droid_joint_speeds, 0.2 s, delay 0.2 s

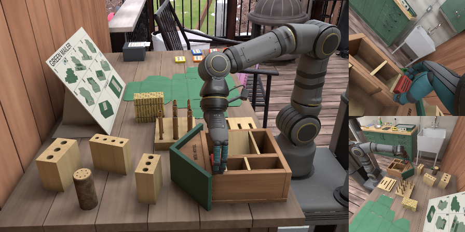R joints -10 -9 13 109 37 66 -75, 334 233 946, 2 -2 -100, 6 100 -2, 51, tips 12 7 104, 18 70 105, 3 71 106. Torso joints 373. Base. Camera 429 824 1400, 1 -87 -49, -100 1 -3

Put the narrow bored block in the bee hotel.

[0.05, 0.29, -0.04, -0.48, -0.08, 0.13, 0.12, 0.00, 0.000, -0.041, -0.004, 0.000, 0.028, 0.001, 0.001, 0.043, 0.000, 0.000, 0.000, 0.000, 0.00]
